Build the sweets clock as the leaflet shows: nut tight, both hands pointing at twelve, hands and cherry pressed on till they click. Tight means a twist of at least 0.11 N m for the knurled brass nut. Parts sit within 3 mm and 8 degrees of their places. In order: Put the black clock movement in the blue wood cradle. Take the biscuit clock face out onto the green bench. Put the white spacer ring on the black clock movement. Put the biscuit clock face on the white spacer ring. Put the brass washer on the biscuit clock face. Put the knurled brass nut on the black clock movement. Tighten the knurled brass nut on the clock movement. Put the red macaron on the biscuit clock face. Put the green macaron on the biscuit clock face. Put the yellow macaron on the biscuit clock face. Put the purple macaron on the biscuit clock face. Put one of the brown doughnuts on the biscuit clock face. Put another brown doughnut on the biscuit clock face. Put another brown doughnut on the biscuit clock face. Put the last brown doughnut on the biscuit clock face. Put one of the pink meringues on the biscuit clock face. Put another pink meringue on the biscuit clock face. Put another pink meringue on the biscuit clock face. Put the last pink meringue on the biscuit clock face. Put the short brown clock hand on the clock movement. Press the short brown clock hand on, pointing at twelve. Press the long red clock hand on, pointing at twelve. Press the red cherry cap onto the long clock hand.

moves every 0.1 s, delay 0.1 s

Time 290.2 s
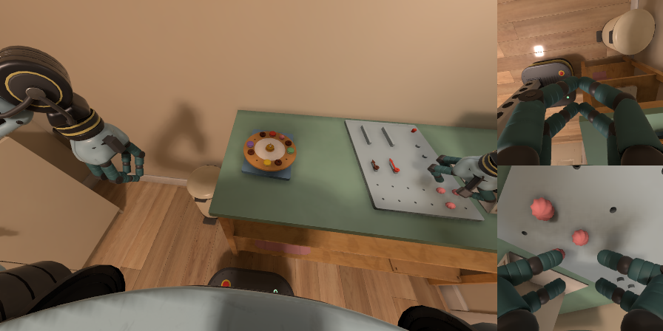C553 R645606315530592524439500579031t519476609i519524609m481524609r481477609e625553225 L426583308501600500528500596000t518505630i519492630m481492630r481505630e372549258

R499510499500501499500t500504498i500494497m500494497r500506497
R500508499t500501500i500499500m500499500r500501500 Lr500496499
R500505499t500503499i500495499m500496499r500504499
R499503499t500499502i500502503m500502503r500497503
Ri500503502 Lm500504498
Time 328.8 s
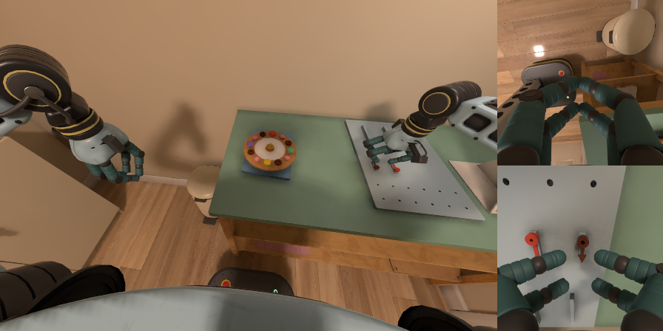C553 R603605337500600509400499510026t519479610i519522610m481521609r481480609e620549257 L426583308501600500527500596000t518505630i519492630m481492630r481506630e372549257

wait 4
R499499499
hold
hold
R498502499
R497505499500502500500
R497508499
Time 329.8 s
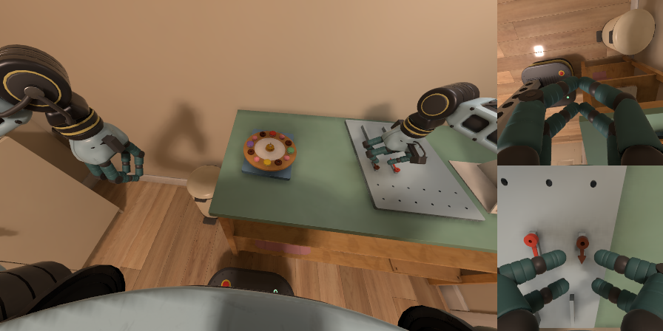C553 R602605337501600509401500510026t519479610i519522610m481521609r481480609e620549257 L426583308501600500528500596000t518505630i519492630m481492630r481506630e372549257

R497509499500502500500
R498509499
R499509499
R500507499
R500505499
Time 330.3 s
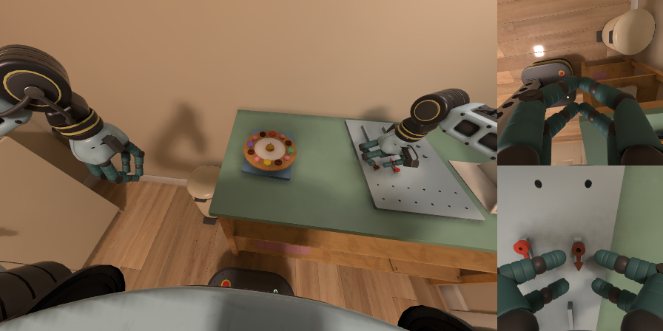C553 R601609337501600509401500512026t519479610i519522610m481521609r481480609e620550257 L426583308501600500528500596000t518505630i519492630m481492630r481506630e372549257

hold
R500501499
hold
hold
Rt500505499i500495499m500495500r500505500
hold
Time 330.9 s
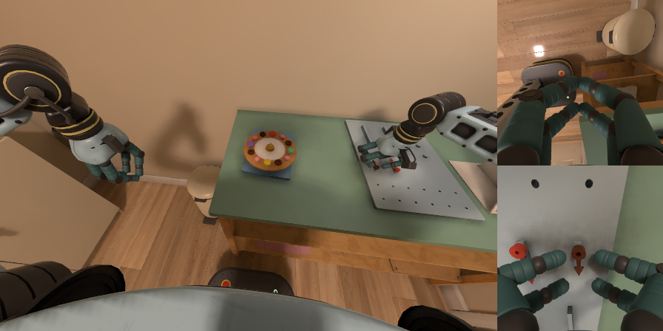C553 R601610337501600509401500512026t519479609i519522610m481520609r481480609e620550257 L426583308501600500528500596000t518505630i519492630m481492630r481506630e372549257

Rt500505500i500495500
Rt500505500i500495500m500495500r500505500
Rt500505500i500495500m500495500r500505500
Rt500505500i500495500m500495500r500505500
Rt500505500i500495500m500495500r500505500
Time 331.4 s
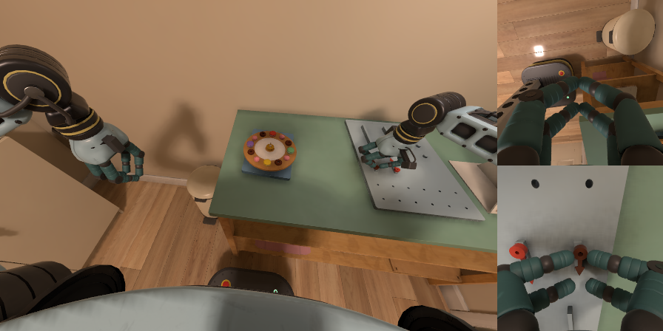C553 R601610337501600509401500512010t519487609i519514609m481513609r481487609e620550257 L426583308501600500528500596000t518505630i519492630m481492630r481506630e372549257

Rt500499500i500501500m500495500r500505500
Rt500499500i500501500m500495501r500505501
Rm500495500r500505500
Rt500502499i500498499m500500499r500500499
Rt500503498i500495497m500498497r500502497
hold
